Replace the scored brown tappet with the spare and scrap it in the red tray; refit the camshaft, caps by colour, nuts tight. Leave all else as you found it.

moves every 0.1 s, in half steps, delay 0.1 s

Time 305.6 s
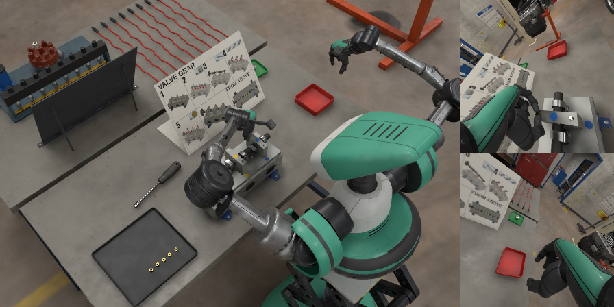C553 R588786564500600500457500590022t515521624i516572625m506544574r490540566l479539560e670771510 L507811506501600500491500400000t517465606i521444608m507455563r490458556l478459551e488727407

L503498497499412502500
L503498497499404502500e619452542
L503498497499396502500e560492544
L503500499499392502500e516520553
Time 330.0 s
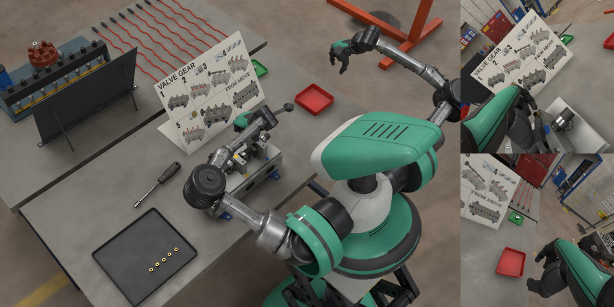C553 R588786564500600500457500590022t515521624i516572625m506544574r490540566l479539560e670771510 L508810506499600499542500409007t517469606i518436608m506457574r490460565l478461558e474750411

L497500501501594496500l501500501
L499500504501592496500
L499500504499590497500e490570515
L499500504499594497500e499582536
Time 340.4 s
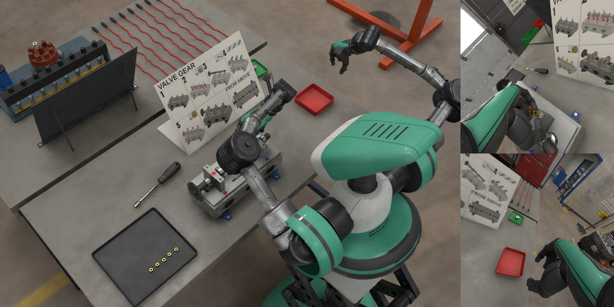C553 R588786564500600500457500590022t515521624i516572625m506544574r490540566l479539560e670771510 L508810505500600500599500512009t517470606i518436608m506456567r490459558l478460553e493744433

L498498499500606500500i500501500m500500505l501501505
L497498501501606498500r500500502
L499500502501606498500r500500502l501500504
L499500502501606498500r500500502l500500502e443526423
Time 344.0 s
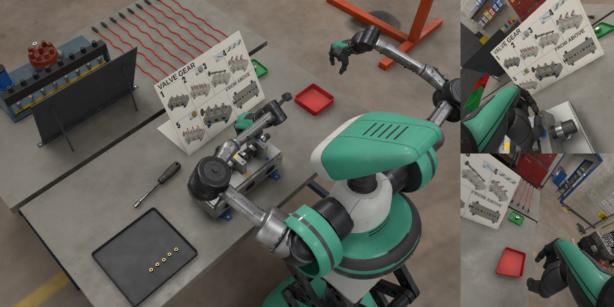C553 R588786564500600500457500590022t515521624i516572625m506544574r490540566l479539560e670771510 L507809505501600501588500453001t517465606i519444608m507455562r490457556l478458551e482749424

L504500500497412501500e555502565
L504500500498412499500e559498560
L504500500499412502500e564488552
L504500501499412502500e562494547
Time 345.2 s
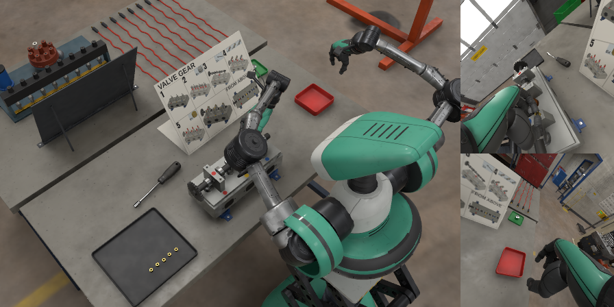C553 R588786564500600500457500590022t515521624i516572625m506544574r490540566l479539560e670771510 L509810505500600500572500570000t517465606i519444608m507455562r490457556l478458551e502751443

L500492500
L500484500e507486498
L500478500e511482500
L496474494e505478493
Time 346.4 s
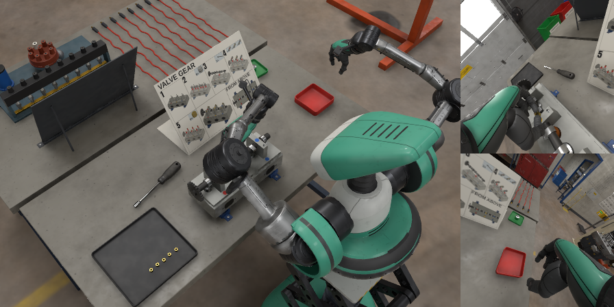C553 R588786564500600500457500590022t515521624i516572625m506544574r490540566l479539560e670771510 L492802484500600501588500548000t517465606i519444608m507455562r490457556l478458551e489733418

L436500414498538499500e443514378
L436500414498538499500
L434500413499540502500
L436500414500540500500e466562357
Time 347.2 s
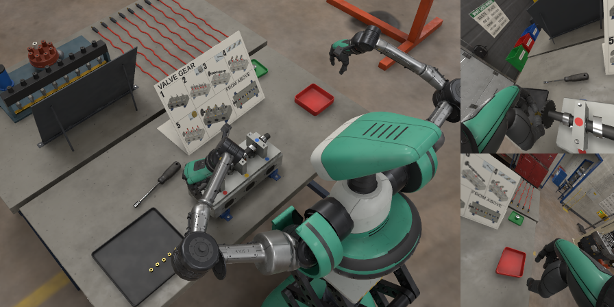C553 R588786564500600500457500590022t515521624i516572625m506544574r490540566l479539560e670771510 L463801446500600501599500486000t517465606i519444608m507455562r490457556l478458551e472760354

L437506417500540500500e545620397
L437512417500538500500e556610412
L437524417499538502500
L440538420499540502500
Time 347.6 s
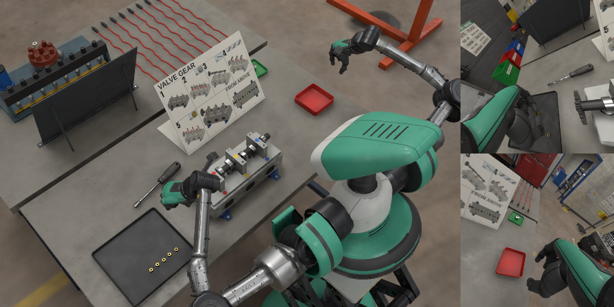C553 R588786564500600500457500590022t515521624i516572625m506544574r490540566l479539560e670771510 L450803430500600501592500462000t517465606i519444608m507455562r490457556l478458551e480779338

L444548426500540500500
L447560431500540500500e559560467
L449568436499536502500e548550480
L452572439499524502500e543538482
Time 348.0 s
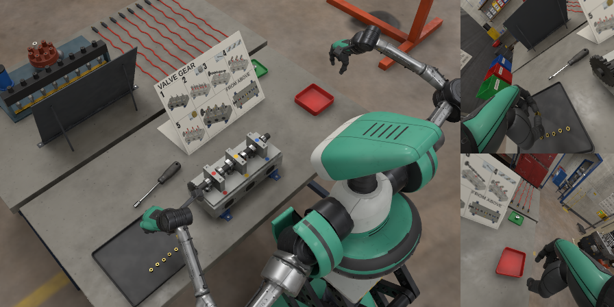C553 R588786564500600500457500590022t515521624i516572625m506544574r490540566l479539560e670771510 L436815412501600500575500434000t517465606i519444608m507455562r490457556l478458551e496797327

L456574441499512502500e535526487
L457572443e529520490
L460568447e522516493
L467562456500500500500e517512496
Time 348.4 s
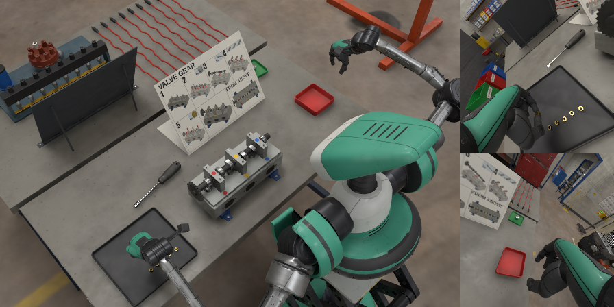C553 R588786564500600500457500590022t515521624i516572625m506544574r490540566l479539560e670771510 L427831399500600500569500428000t517465606i519444608m507455562r490457556l478458551e502802324

L477558466e511510498
L486550480e509508499
L495542492
L499526497
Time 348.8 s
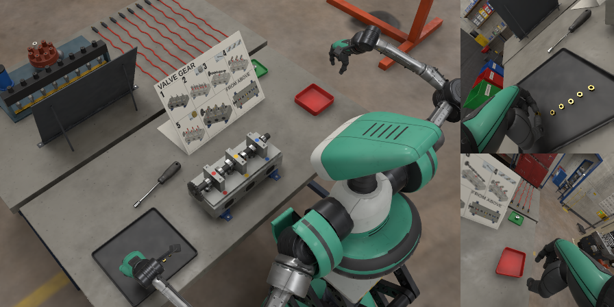C553 R588786564500600500457500590022t515521624i516572625m506544574r490540566l479539560e670771510 L422843393500600500569500428000t517465606i519444608m507455562r490457556l478458551e504803324

L500512500
L500502500
hold
hold
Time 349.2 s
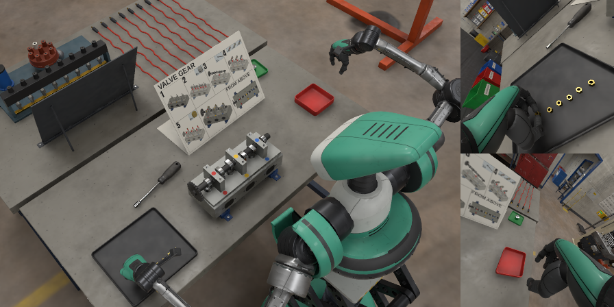C553 R588786564500600500457500590022t515521624i516572625m506544574r490540566l479539560e670771510 L422845393500600500569500428000t517465606i519444608m507455562r490457556l478458551e504803324

L500502500
L500510500
L500518500
L500518500
L500514500t501497498i501504498
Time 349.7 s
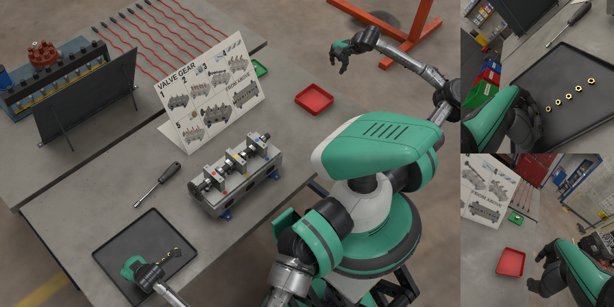C553 R588786564500600500457500590022t515521624i516572625m506544574r490540566l479539560e670771510 L422848393500600500569500428000t517465606i519444608m507455562r490457556l478458551e504803324

L500506500500504500500t500499499i500501499
L500502500500508500500t500501500i500499500
L500500500500502500500t500501500
L500498500500494500500t500502501i500498500
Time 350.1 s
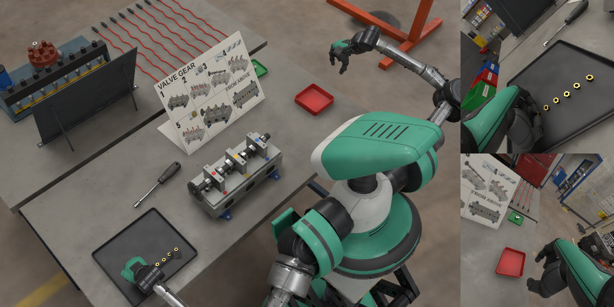C553 R588786564500600500457500590022t515521624i516572625m506544574r490540566l479539560e670771510 L422849393500600500567500426001t517466606i519443608m507455562r490457556l478458551e504803324

Lt500503501i500497500
Lt500505501i499496500
Lt500502500i499496500m500501503r500501502l500501502
Lm500502507r500501504l501502503
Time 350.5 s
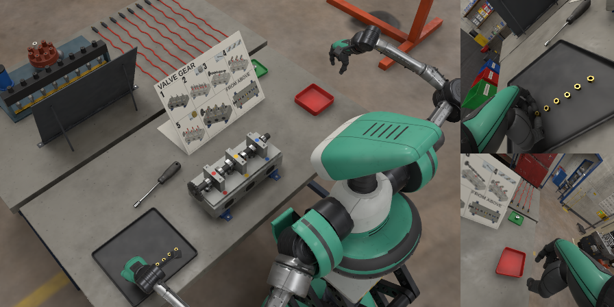C553 R588786564500600500457500590022t515521624i516572625m506544574r490540566l479539560e670771510 L422849393500600500569500428008t517470607i518439608m507455562r490458556l478458551e504803324

L501496498t500501500i500496500m500501508r500503505l501502506e504508501
L502478501t500507501i499492500m500501507r500501506l500501503e502506501
L503454503t499511501i498487500m499500505e498498499
L510434514t498513503i498484504r500499503l500500502e492488499
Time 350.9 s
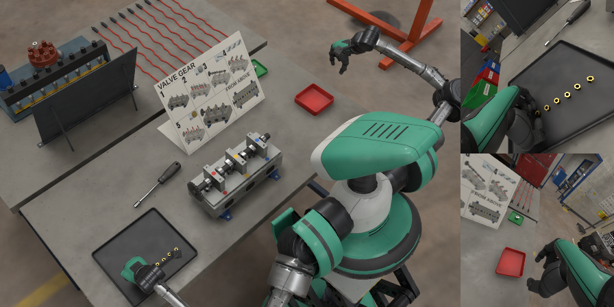C553 R588786564500600500457500590022t515521624i516572625m506544574r490540566l479539560e670771510 L422846393500600500569500428014t517474607i517432608m507457572r490460563l478460556e504804324

L520422527t497515510i498483512r500500502e489488502
L531418542t498515515i499486516m500500501r500500502e483488504
L537416550t500519513i500485511l500500502e476484506
L541418556t503519507i501488505e471478508
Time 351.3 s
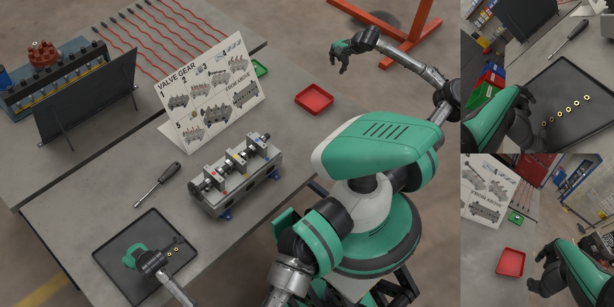C553 R588786564500600500457500590022t515521624i516572625m506544574r490540566l479539560e670771510 L427829400499600500569500428045t515493621i515410623m506457574r490460566l478460558e501801325

L543420557t501512502e465474513
L545420557i500495499e462470516
L546424560t499502499e456466522
L546428564
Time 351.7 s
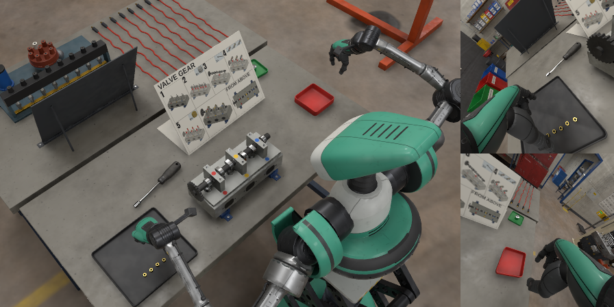C553 R588786564500600500457500590022t515521624i516572625m506544574r490540566l479539560e670771510 L437812412499600500569500428065t516508624i515400626m506457574r490460566l478460559e493794328

L551440568t499501500
L556450574
L559462577
L562476581
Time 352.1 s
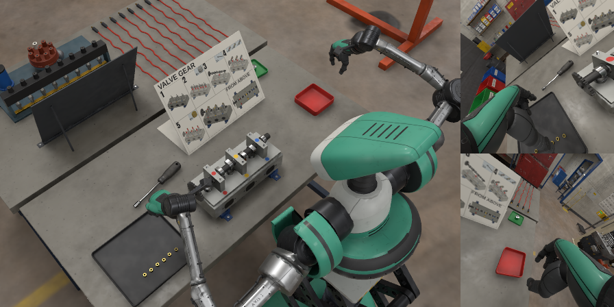C553 R588786564500600500457500590022t515521624i516572625m506544574r490540566l479539560e670771510 L446801425499600500569500428066t515510624i515401626m506457574r490460566l478460559e486786332

L563488583500500500500
L565496584
L563498583e465430564
L562500581e470426568
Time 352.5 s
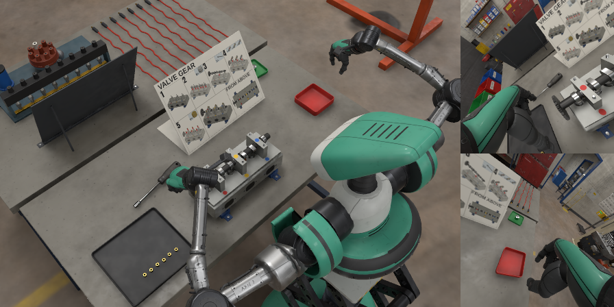C553 R588786564500600500457500590022t515521624i516572625m506544574r490540566l479539560e670771510 L462797445499600500569500428065t515509624i515401626m506457574r490460566l478460559e474768346

L557502577
L551506568
L543510557
L528520538
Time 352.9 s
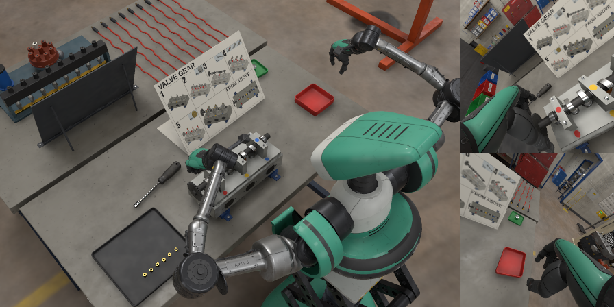C553 R588786564500600500457500590022t515521624i516572625m506544574r490540566l479539560e670771510 L474798461499600500569500427065t515509624i515401626m506457574r490460566l478460559e470756361

L516526521
L508520507
L502512501
hold
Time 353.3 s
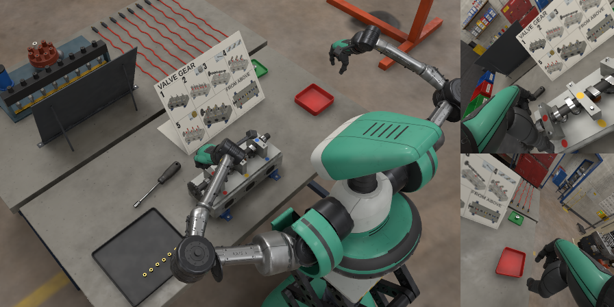C553 R588786564500600500457500590022t515521624i516572625m506544574r490540566l479539560e670771510 L477803465500600500569500427065t515509624i515401626m506457574r490460566l478460559e469755365

hold
hold
hold
Lt500501500i500495499
Lt500502499i500494498
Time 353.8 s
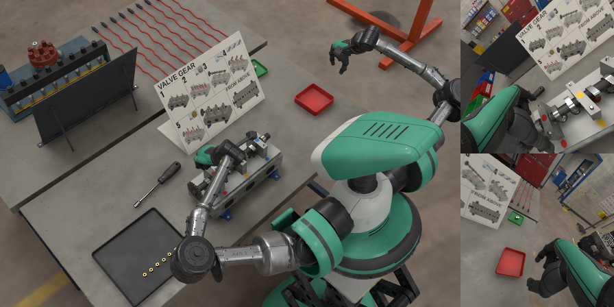C553 R588786564500600500457500590022t515521624i516572625m506544574r490540566l479539560e670771510 L477803465500600500569500427065t515510624i515401626m506457574r490460566l478460559e469755365

Lt500502499i500494498
hold
hold
hold
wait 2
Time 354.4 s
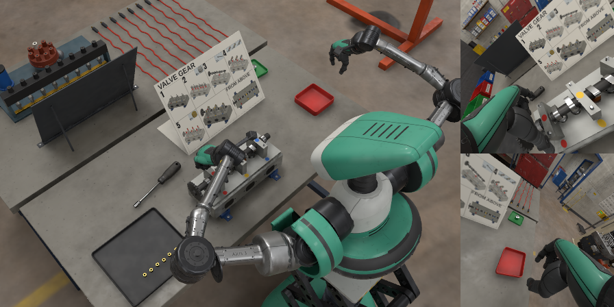C553 R588786564500600500457500590022t515521624i516572625m506544574r490540566l479539560e670771510 L477803465500600500569500427071t515512623i515394624m506457574r490460566l478460559e469755365

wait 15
L500516500t500497501i500503501e501498503
L501534498t500498501e500502500
L501534498i500502501
L501526498
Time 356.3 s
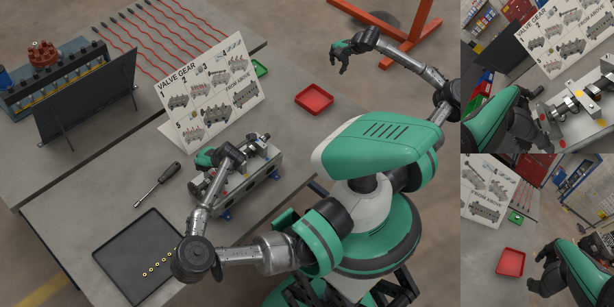C553 R588786564500600500457500590022t515521624i516572625m506544574r490540566l479539560e670771510 L477807465500600500569500427068t515510624i515397624m506457574r490460566l478460559e469755365

L500514500
L500504500
hold
Lt500496501i500503501
Lt500494501i500505501
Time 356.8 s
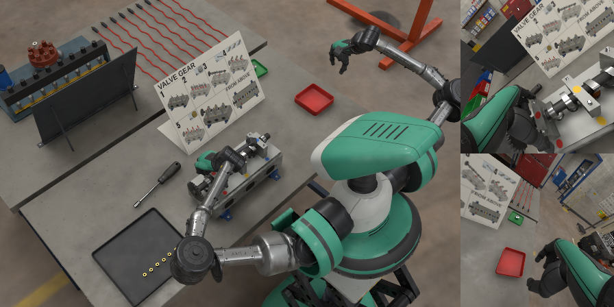C553 R588786564500600500457500590022t515521624i516572625m506544574r490540566l479539560e670771510 L477810465500600500569500427066t515509624i515398625m506457574r490460566l478460559e469756365

Lt500494500
Lt500496500i500503500
Lt500497500i500503500
Lt500496500i500503500
Lt500496500i500499500
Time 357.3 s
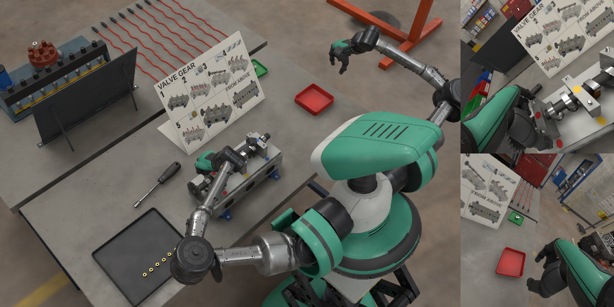C553 R588786564500600500457500590022t515521624i516572625m506544574r490540566l479539560e670771510 L477810465500600500569500427056t515502625i515404626m506457574r490460566l478460559e469756365

Li500502500
Lt500493501i500509501m500500498r500500498l501500498
Lt500488501i500516501m500500497r500500497
Lt500487501m500500497r500500497l501499497
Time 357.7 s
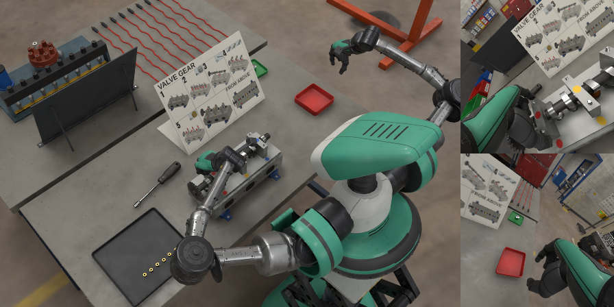C553 R588786564500600500457500590022t515521624i516572625m506544574r490540566l479539560e670771510 L477810465500600500569500427054t515500625i515406626m506457572r490460564l479460558e469756365

Lt501484501i501515501m500500497r500500497
Lm500500497r500500497l500500498
Lm500500497r500500497l500500498
Lt500485501m500500497r500500497l500500498
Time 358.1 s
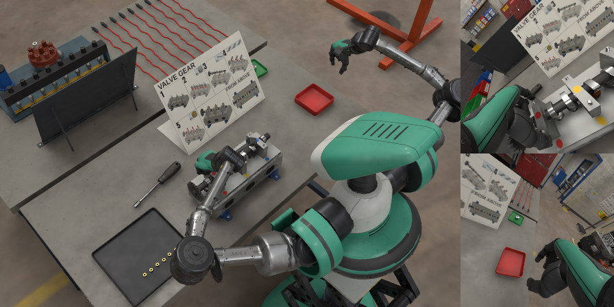C553 R588786564500600500457500590022t515521624i516572625m506544574r490540566l479539560e670771510 L477810465500600500569500427053t515500625i515406626m506457568r490460561l479460555e469756365

L500498500
L500494500m500500497r500499497l500499498
L500486500
L500478500m501499497l500499498
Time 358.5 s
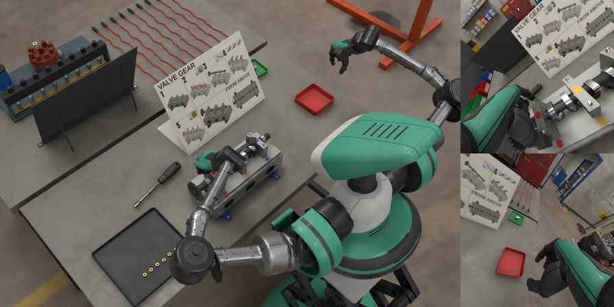C553 R588786564500600500457500590022t515521624i516572625m506544574r490540566l479539560e670771510 L477810465500600500569500427053t515500625i515406626m506457565r490459558l478459553e469756365

L500472500r500499499l500499498
L500466500
L500462500
L497462497498500499500m500499499r499499499
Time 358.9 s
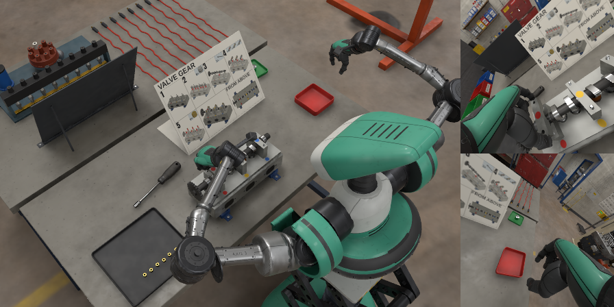C553 R588786564500600500457500590022t515521624i516572625m506544574r490540566l479539560e670771510 L477802465500600500569500427054t515500625i515406626m507456563r490458557l478458551e470755364

L490462492
L469468475
L446478456
L427488443
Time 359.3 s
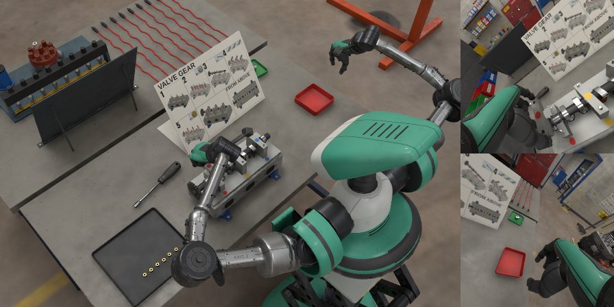C553 R588786565500600500457500590022t515521624i516572625m506544574r490540566l479539560e670771510 L471796460500600500569500428054t515500625i516406626m507455562r490457556l478458551e471758358

L419494436
L416498434500500500500
L416502434
L418514435
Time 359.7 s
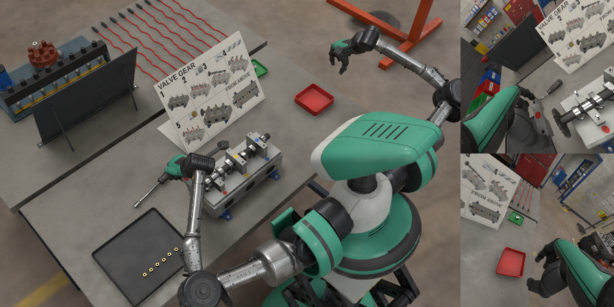C553 R588786564500600500457500590022t515521624i516572625m506544574r490540566l479539560e670771510 L452795446500600500569500428054t515500625i516406626m507455562r490457556l478458551e475769346

L419528438
L427548443
L435566450
L449582460e524538475
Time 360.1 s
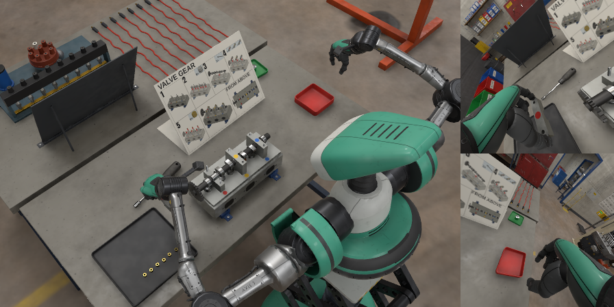C553 R588786564500600500457500590022t515521624i516572625m506544574r490540566l479539560e670771510 L438803435500600500569499427054t515500625i516406626m507455562r490457556l478458551e478776340

L459590467e520538480
L467592475e518526481
L470590476e515512484
L478584479e511504487
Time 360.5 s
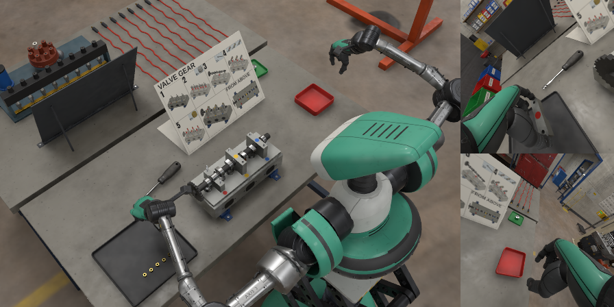C553 R588786564500600500457500590022t515521624i516572625m506544574r490540566l479539560e670771510 L428825428500600499569499427054t515500625i516406626m507455562r490457556l478458551e483783335

L482570485e505496493
L490556492t502485501i500515501
L495546496
L498528499
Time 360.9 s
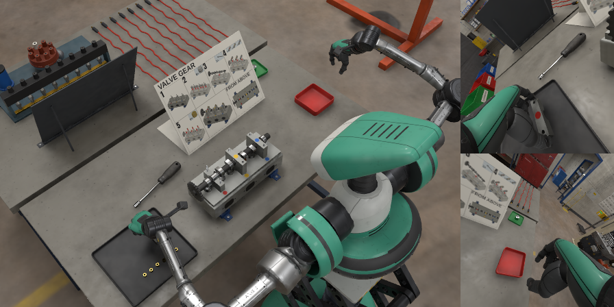C553 R588786564500600500457500590022t515521624i516572625m506544574r490540566l479539560e670771510 L425839426500600499569499427054t516500625i515406626m507455562r490457556l478458551e483782334

L500512500
hold
Lt500485500
hold
hold
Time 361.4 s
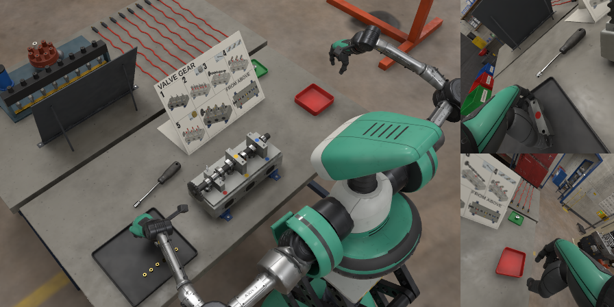C553 R588786564500600500457500590022t515521624i516572625m506544574r490540566l479539560e670771510 L425840426500600499569500428054t516500625i515406626m507455562r490457556l478458551e483782334

L500506500
L500514500
L501514498
L501508498t499489501i500511501
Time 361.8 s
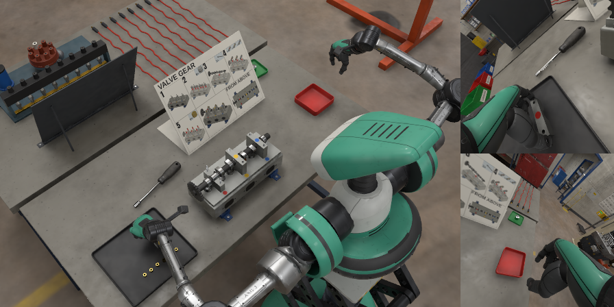C553 R588786564500600500457500590022t515521624i516572625m506544574r490540566l479539560e670771510 L425843426500600499569500427054t516500624i515406626m507455562r490457556l478458551e483782335

Lt500496500i500504500
L500500500t500501500i500499500
Li500499500
Lt500502500i500498500
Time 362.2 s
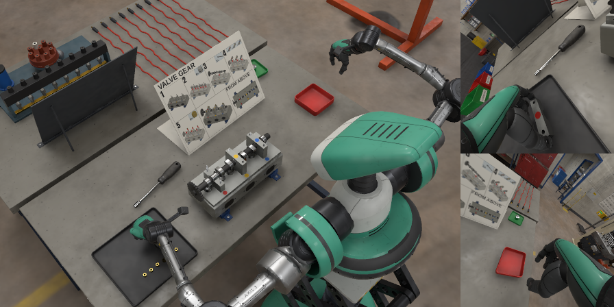C553 R588786564500600500457500590022t515521624i516572625m506544574r490540566l479539560e670771510 L425843426500600499569500428057t516502624i515405625m507455562r490457556l478458551e483782335

Lt500502500i500498500
Lt500506500i500495500m500501502r500501501l500501501
Lt500507500i500495500m500501506r501503503l501503503
Li501496499r500502506l501502505
Lm499500506r500501504l500501503
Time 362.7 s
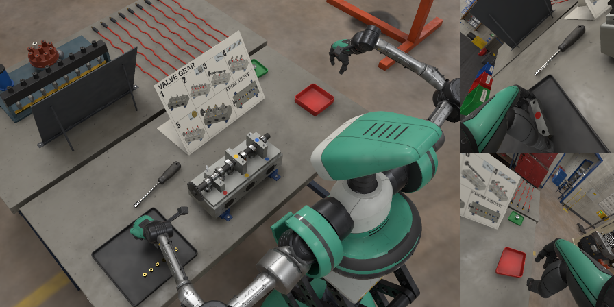C553 R588786564500600500457500590022t515521624i516572625m506544574r490540566l479539560e670771510 L425843426500600499569500428067t516509624i515399625m507456566r490460558l478460553e483782335

Li500498499m499500506r500500503l500499504
L502496501r500500502l500500503
L502476501i500495498m500501503r500500502
L502454501r500500502l500500502
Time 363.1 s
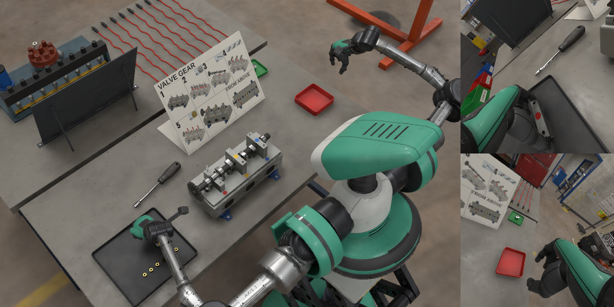C553 R588786564500600500457500590022t515521624i516572625m506544574r490540566l479539560e670771510 L426841426500600499569500428066t516510624i515401626m506456573r490460563l478460558e483782334

L508430507t499500500i500496499r500500502
L516414515i500496499r500500502l501500501
L525404520r500500502
L531402526
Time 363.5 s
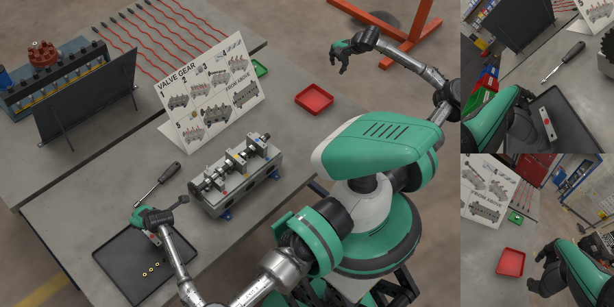C553 R588786564500600500457500590022t515521624i516572625m506544574r490540566l479539560e670771510 L429824428500600500569500428068t515510624i515397625m506457574r490460565l479460559e483781334

L536402530l500501501
L542406535
L552418543
L563434554
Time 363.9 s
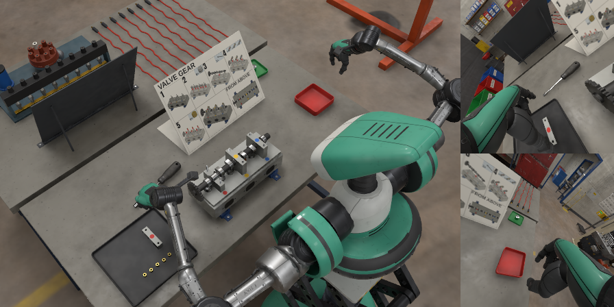C553 R588786564500600500457500590022t515521624i516572625m506544574r490540566l479539560e670771510 L438804436500600500569500428068t515510624i515397625m506457574r490460566l478461560e479776339

L573454562
L580472566
L582488567
L583496569
